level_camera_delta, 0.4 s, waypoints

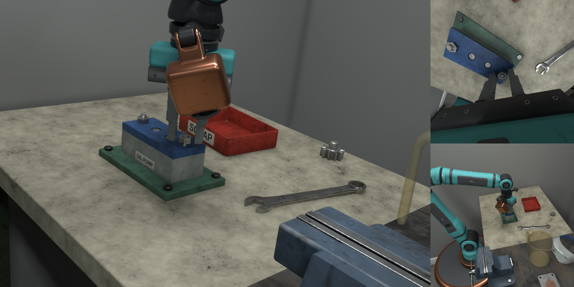R -13 259 720, 0 100 0, 100 0 -7, 27. Camera 339, 4 35 94, 99 -11 0

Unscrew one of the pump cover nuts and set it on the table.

R500500500500497500473
